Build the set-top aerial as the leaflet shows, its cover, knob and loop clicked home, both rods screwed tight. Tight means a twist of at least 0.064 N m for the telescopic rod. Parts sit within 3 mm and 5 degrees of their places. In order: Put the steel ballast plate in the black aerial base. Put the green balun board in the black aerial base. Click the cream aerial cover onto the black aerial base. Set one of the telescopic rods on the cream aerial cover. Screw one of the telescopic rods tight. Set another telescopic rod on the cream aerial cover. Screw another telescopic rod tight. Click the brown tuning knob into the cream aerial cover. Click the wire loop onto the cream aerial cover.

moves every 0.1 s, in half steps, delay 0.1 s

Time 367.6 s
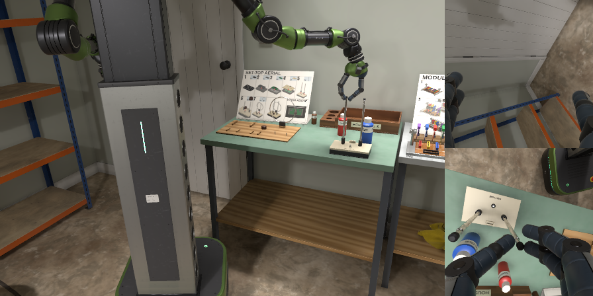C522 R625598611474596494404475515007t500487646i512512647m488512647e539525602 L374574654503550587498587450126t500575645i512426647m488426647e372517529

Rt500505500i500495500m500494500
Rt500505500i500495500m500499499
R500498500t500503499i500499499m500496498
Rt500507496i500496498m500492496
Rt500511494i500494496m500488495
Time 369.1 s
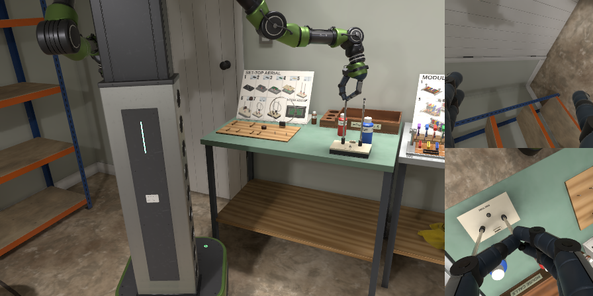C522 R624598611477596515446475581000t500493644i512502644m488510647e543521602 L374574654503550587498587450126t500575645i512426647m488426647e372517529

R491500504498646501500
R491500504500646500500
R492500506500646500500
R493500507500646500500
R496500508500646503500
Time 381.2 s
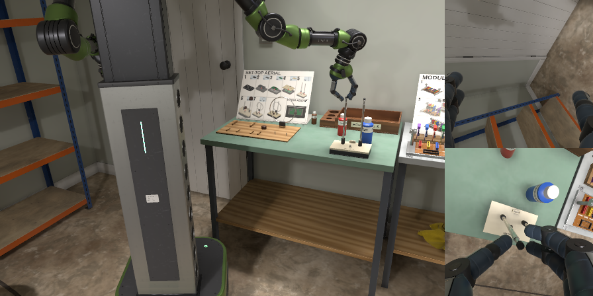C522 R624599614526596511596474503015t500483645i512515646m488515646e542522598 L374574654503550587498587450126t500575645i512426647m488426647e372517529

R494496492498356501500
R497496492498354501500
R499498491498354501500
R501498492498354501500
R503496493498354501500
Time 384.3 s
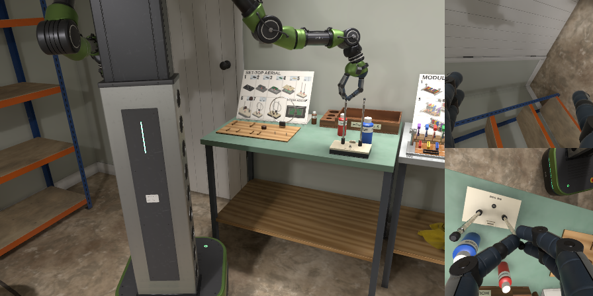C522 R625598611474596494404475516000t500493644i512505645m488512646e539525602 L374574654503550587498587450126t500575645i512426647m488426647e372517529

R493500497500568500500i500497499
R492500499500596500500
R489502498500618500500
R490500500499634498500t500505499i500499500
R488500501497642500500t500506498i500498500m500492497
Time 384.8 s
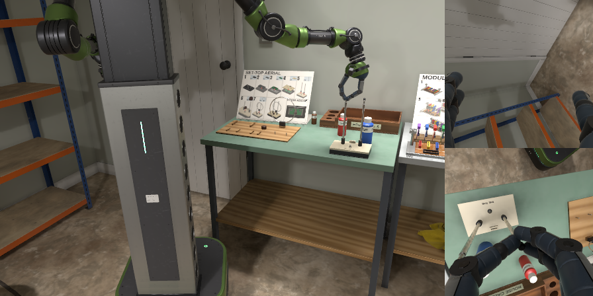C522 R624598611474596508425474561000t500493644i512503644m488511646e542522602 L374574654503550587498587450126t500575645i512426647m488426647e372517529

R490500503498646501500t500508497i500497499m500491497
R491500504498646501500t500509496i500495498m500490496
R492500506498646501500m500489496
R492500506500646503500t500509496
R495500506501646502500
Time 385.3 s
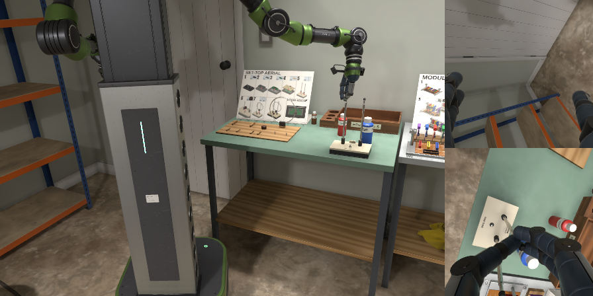C522 R623598612494596526514475596000t500494644i512502644m488511646e546519601 L374574654503550587498587450126t500575645i512426647m488426647e372517529

R496500508501646502500
R499500508501646502500
R501500509501646502500
R502500506501646502500
R503500508503646500500
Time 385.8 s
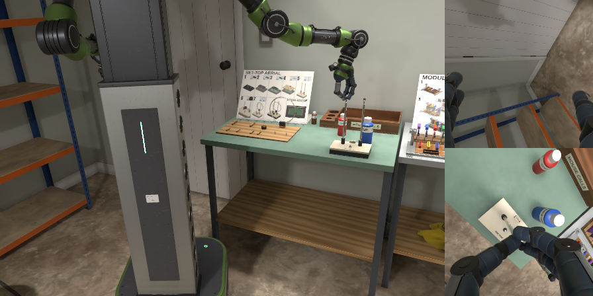C522 R623598614520596518590475535000t500494644i512502644m488511646e545520599 L374574654503550587498587450126t500575645i512426647m488426647e372517529

R503500505503648500500
R505502504503648500500
R506500501503648500500
R506500501502646499500
R506500498503646498500
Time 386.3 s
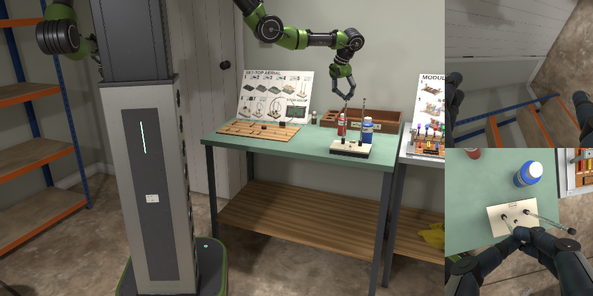C522 R625599614525596491575475439000t500494644i512502644m488511646e540525598 L374574654503550587498587450126t500575645i512426647m488426647e372517529

R506502498503646498500
R505502497503640498500
R503502498503626498500
R502502496502604496500
R500502497500578497500
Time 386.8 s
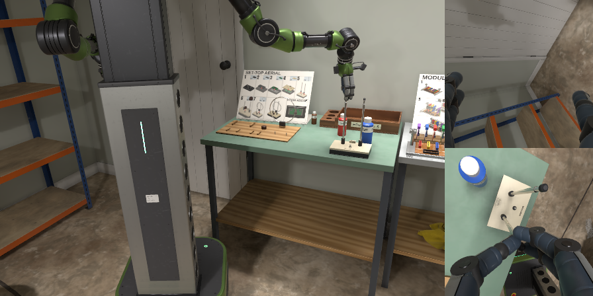C522 R626598613506596474488475404000t500494644i512502644m488511646e536527599 L374574654503550587498587450126t500575645i512426647m488426647e372517529

R499500498500550497500
R497500500500526497500
hold
hold
hold
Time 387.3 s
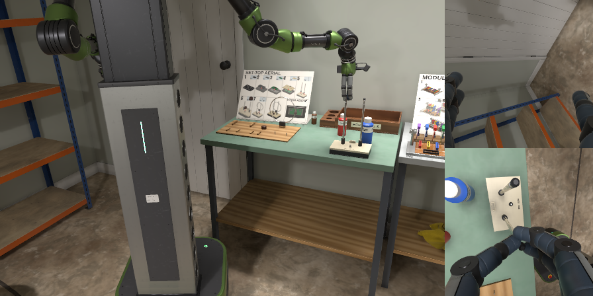C522 R626599612497596474453475415000t500494644i512502644m488511646e535528599 L374574654503550587498587450126t500575645i512426647m488426647e372517529

Rt500506497i500497498m500491496
R497500500500496500500t500502499i500499499m500497499
R497500500500484500500t500499500i500501500m500501500
R496500501500468500500t500498500i500502500m500502500
R494500502500442500500t500497500i500504500m500503500
R495500503500416500500t500496500i500505500m500504500
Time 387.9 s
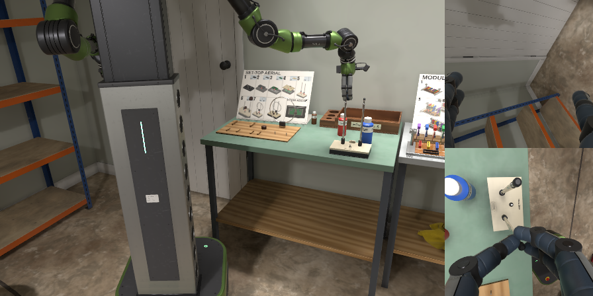C522 R626599613499596473459475412000t500492644i512503644m488513646e535528599 L374574654503550587498587450126t500575645i512426647m488426647e372517529

R493498505500388500500t500493500i500509501m500504500
R492496503500370500500t500492501i500509502m500501500
R491496504500360500500t500495501i500507502
R491498501500356500500i500505502
R491498501501356502500
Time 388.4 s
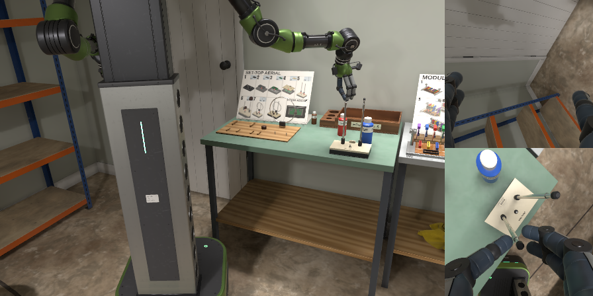C522 R625599613518596480533474409014t500483645i512513646m488516646e536527598 L374574654503550587498587450126t500575645i512426647m488426647e372517529

R490498500501356502500
R490496500501356502500
R490498497501354502500
R492496496500354503500
R491496494498354501500
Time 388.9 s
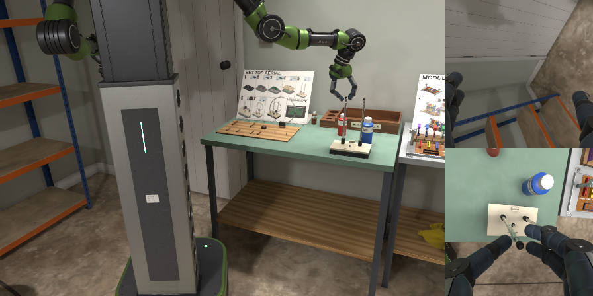C522 R624599614527596506595474482015t500483645i512515647m488515646e542523598 L374574654503550587498587450126t500575645i512426647m488426647e372517529

R493496493498354501500
R494496492498354501500
R497498492498354501500
R499498491498356501500
R501496492498356501500
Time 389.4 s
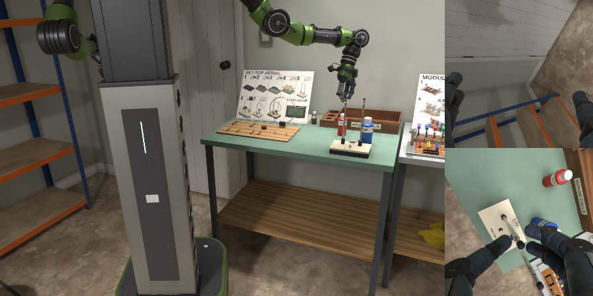C522 R623599613508596526562475574015t500483645i512515647m488515646e546519600 L374574654503550587498587450126t500575645i512426647m488426647e372517529

R501496492497356500500
R504498495499354498500
R504498495499354498500
R506498498499354498500
R506498498499358498500
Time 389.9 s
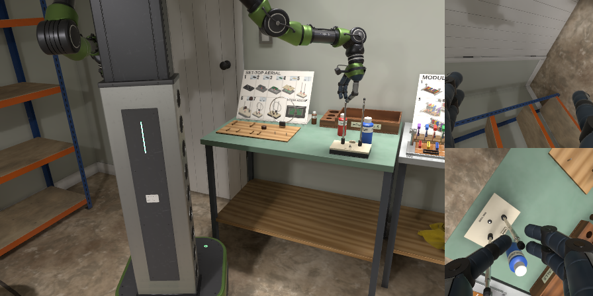C522 R624598611481596520467475591015t500483645i512515647m488515646e545520602 L374574654503550587498587450126t500575645i512426647m488426647e372517529

R504498499499370498500
R506496501499386498500
R503498500499412498500
R503498500500436497500
R500498500502462499500
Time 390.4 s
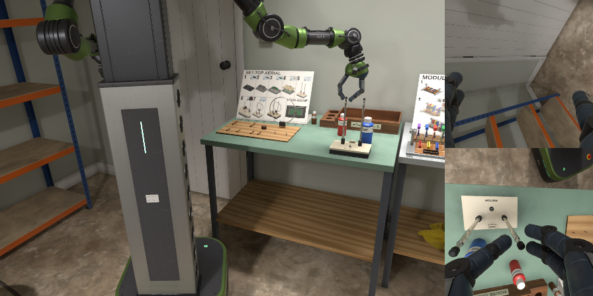C522 R625598611473596498408475531015t500483645i512515647m488515646e540524602 L374574654503550587498587450126t500575645i512426647m488426647e372517529

hold
hold
hold
hold
R496498501t500504500i500495500m500496500
hold
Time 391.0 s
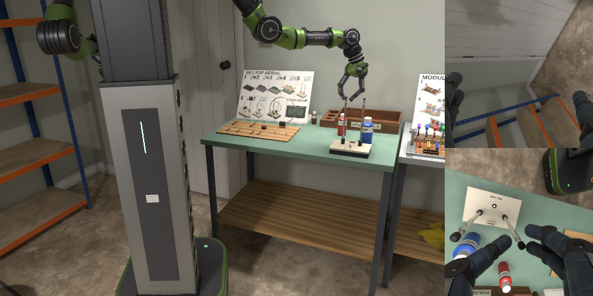C522 R625598611474596494404475515015t500483645i512515647m488515646e539525602 L374574654503550587498587450126t500575645i512426647m488426647e372517529

R496500501498500501500t500505500i500494500m500496500
Rt500505500i500494500m500495500
Rt500505500i500494500m500495500
Rt500505500i500494500m500498500
Rt500501499i500499499
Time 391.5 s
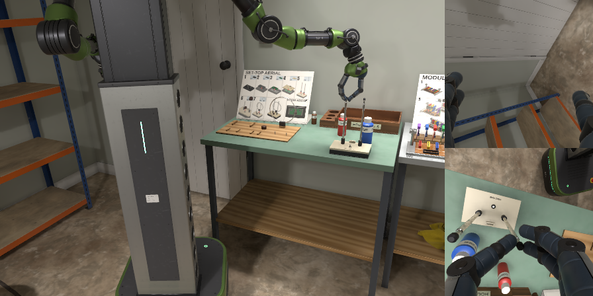C522 R625598611474596493404475515003t500489645i512508647m488511647e539525602 L374574654503550587498587450126t500575645i512426647m488426647e372517529

Rt500504498i500497498m500495498
Rt500509495i500494496m500490495
Rt500511494i500492496m500488495
R497498500500508500500t500510495
R497498500502522499500
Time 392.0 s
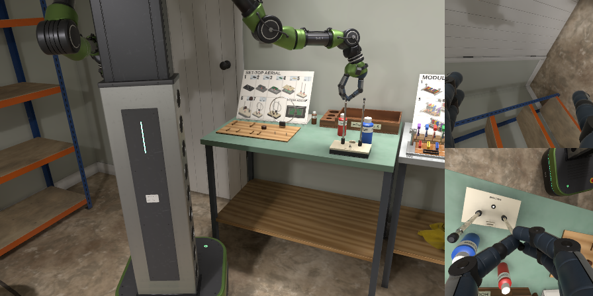C522 R625599611474596493404475515000t500492644i512501644m488510646e539525602 L374574654503550587498587450126t500575645i512426647m488426647e372517529

R496498498502544499500
R493500497500568500500t500505498i500499500m500492497
R492500499500594500500t500503499i500501500m500493497
R489500498500618500500
R489500498500634500500
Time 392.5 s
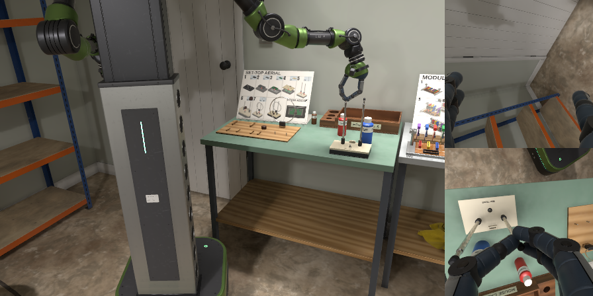C522 R624599611473596505419475553000t500492644i512502644m488510646e541523602 L374574654503550587498587450126t500575645i512426647m488426647e372517529

R490500500498644501500t500506498i500498500m500492497
R491500501498646501500t500507497i500497499
R492500503498646501500t500508497i500496499m500490496
R492500503498646501500t500509496i500496498m500489496
R493498505498646501500i500496498m500489495
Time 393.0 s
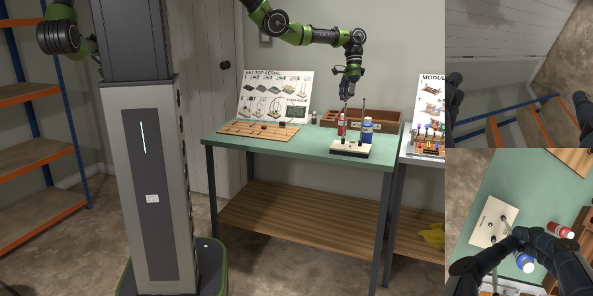C522 R623599612491596526504474597000t500492644i512501644m488510646e546519602 L374574654503550587498587450126t500575645i512426647m488426647e372517529

R495498506500646500500m500488495
R496498508500646500500
R497500507501646502500
R499500506501646502500
R501500504503646500500
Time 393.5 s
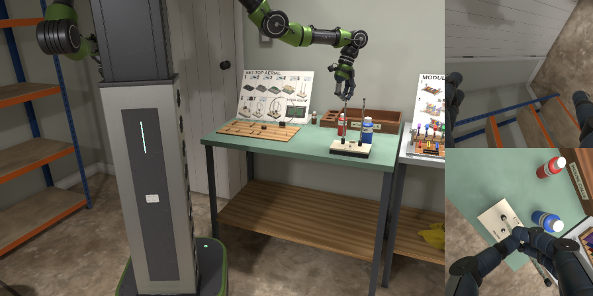C522 R623599614518596520586475544000t500493644i512501644m488510646e545520600 L374574654503550587498587450126t500575645i512426647m488426647e372517529

R502498506503646500500
R503498505503646500500
R503500505503646500500
R505500504503648500500
R505500504503648498500
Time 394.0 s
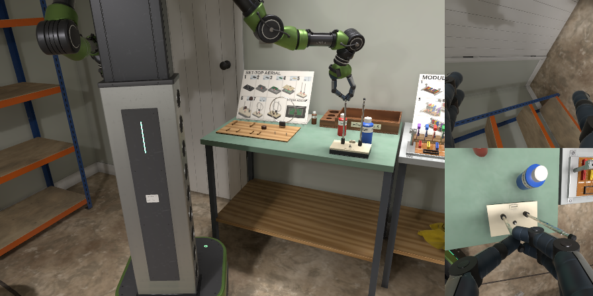C522 R624599614526596494581474448000t500493644i512501644m488510646e540524598 L374574654503550587498587450126t500575645i512426647m488426647e372517529

R506500501503648498500
R504500499503646498500
R503500498503640498500
R503500498503626498500
R502500499502604496500
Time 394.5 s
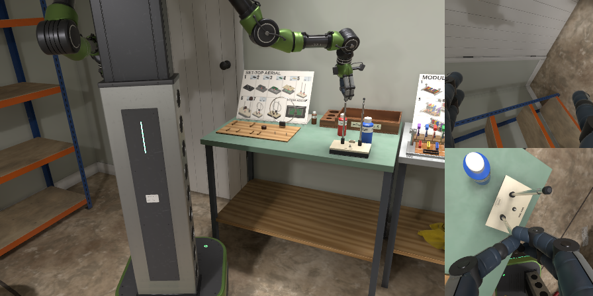C522 R626599613508596474496474403000t500493644i512501644m488510646e536527598 L374574654503550587498587450126t500575645i512426647m488426647e372517529

R502500499500578497500
R500500500500550497500
R500498500500526497500
hold
hold
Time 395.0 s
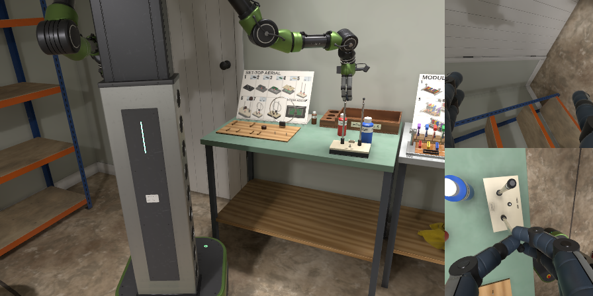C522 R626599613496596473454475415000t500493644i512501644m488510646e535528599 L374574654503550587498587450126t500575645i512426647m488426647e372517529

Rt500506498i500498499m500489495
Rt500502500i500501500m500492497
Rt500501500m500495498
R497500500t500501499m500498499
Rt500500499m500501500
Rt500499499i500501500m500502500
Rt500497500i500503500m500503500
Rt500496500i500505500m500504500
Rt500487501i500515502m500510500
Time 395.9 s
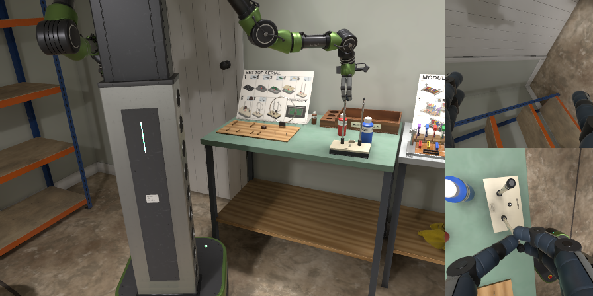C522 R626599613497596473453475415000t500490644i512503644m488512647e535528599 L374574654503550587498587450126t500575645i512426647m488426647e372517529

Rt500489501i500515502m500508500
Rt500492501i500513502
R500494500
R500482500
R497468500i500502500
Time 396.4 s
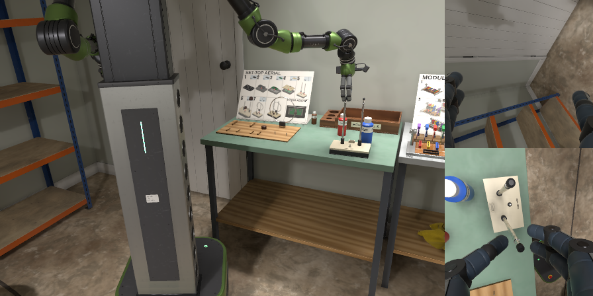C522 R626599613497596473453475415024t500479645i512519646m488521647e535528599 L374574654503550587498587450126t500575645i512426647m488426647e372517529

R494456499500496500500
R490452500502484499500
R484462499504460495500
R476478497504434492500
R470492496503410490500
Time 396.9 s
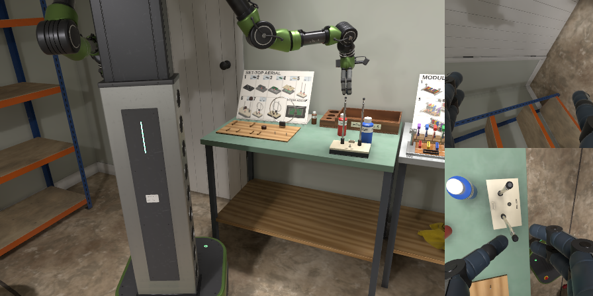C522 R625592613501597474460476411025t500478645i512521646m488521647e532530599 L374574654503550587498587450126t500575645i512426647m488426647e372517529

R470498496500394493500
R472502495493386493500
R473504497485384496500
R476504497478384496500
R477504499472386498500
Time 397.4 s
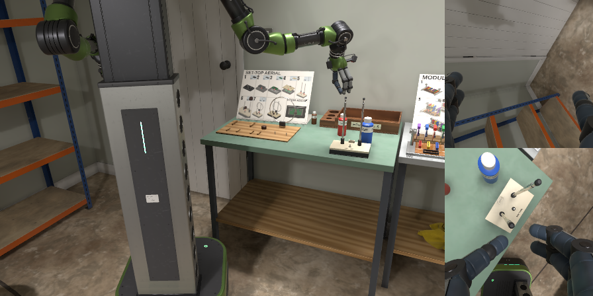C522 R620591612523595481528474408025t500478645i512521646m488521647e526533596 L374574654503550587498587450126t500575645i512426647m488426647e372517529

R479506498464388498500
R479506498458390500500
R480506497453392499500
R480504497450394499500
R482504495447396498500
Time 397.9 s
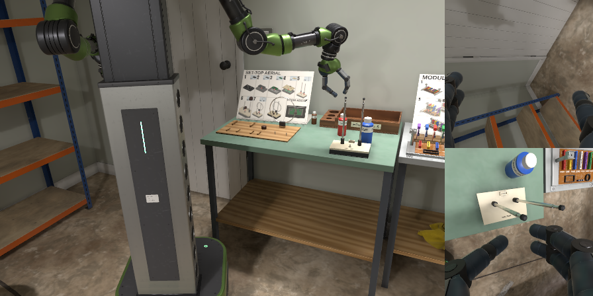C522 R616593611540590483583457465025t500478645i512521646m488521647e524534599 L374574654503550587498587450126t500575645i512426647m488426647e372517529

R481506494446396499500
R481508494444396498500
R480510492446396496500
R481512491448394495500
R481512491448394495500
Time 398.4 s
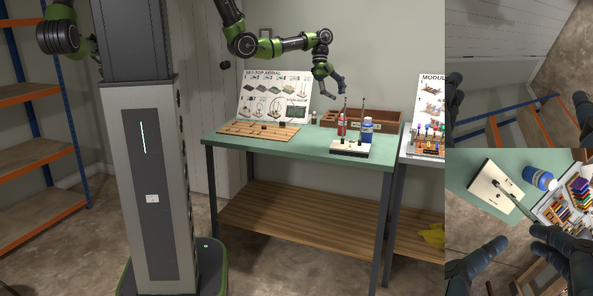C522 R613594610554583486577458548025t500478645i512521646m488521647e514538601 L374574654503550587498587450126t500575645i512426647m488426647e372517529

R483514490452392495500
R483516490455392495500
R482520488460390496500
R482522488466388497500
R484526487474384498500
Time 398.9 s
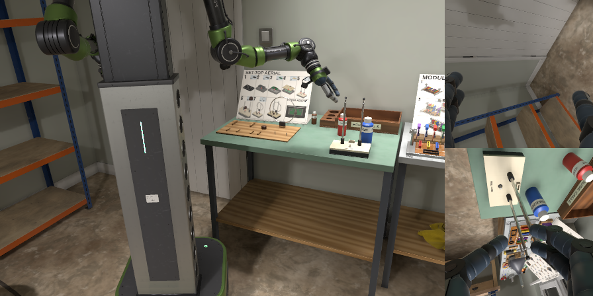C522 R610597609561579505516482597025t500478645i512521646m488521647e498543596 L374574654503550587498587450126t500575645i512426647m488426647e372517529

R484530487481386501500
R484536487490394503500
R485536489496410501500
R488534489500436500500
R489526491500462500500
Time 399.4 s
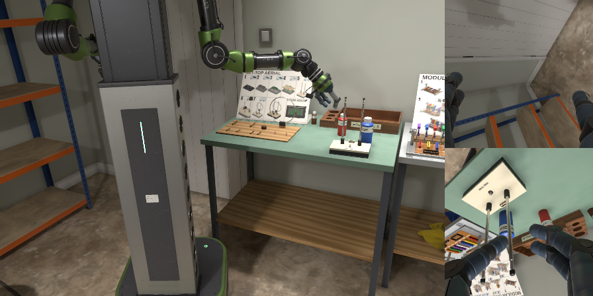C522 R607605607542583537442494581025t500478645i512521646m488521647e488544592 L374574654503550587498587450126t500575645i512426647m488426647e372517529

R493518493
R496508498500494500500
R497502500
hold
hold
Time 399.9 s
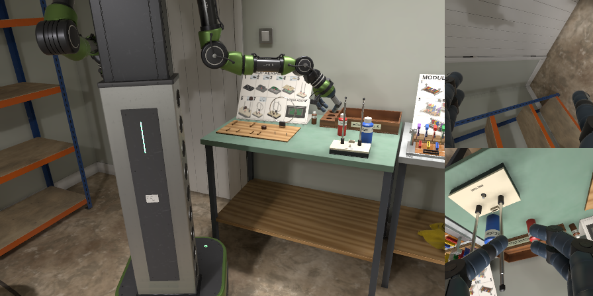C522 R605608606535583543429494570025t500478645i512521646m488521647e489544591 L374574654503550587498587450126t500575645i512426647m488426647e372517529

L498502501
R500508500e500510500 L500510500e500510500
R498522501e500524500 L498524501e500524500
R498542501e500540500 L500542500e500540500
R498556501e500550500 L497556500e500550500
R500562500e502554499 L497564500e500556500
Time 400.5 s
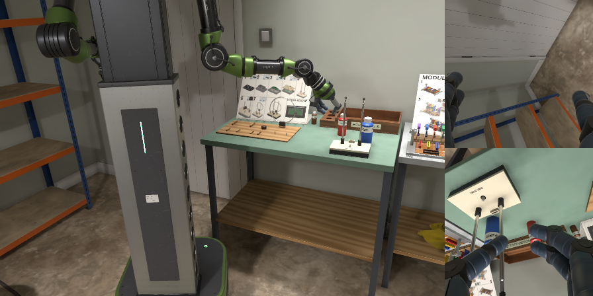C522 R605612606535583543429494570025t500478645i512521646m488521647e488547591 L374578654503550587498587450126t500575645i512426647m488426647e372521530

R500562500e502556499 L498564501e500556500
R500556500e500554500 L498558501e500556500
R497554500e497554500 L500554500e500554500
R497552500e498554501 L499554498e500554500
R497552500e498554501 L499554498e500554500
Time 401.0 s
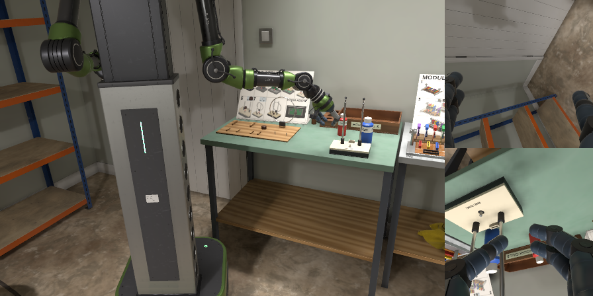C522 R605624606535583543429494570025t500478645i512521646m488521647e489558591 L374590654503550587498587450126t500575645i512426647m488426647e372532530

R500554500e500554500 L498554501e500554500
R500550500e500554500 L498552501e500554500
R500548500e498554501 L498548501e500554500
R498538501e496552501 L498538501e500550497
Re496536501 L499524498e500534497
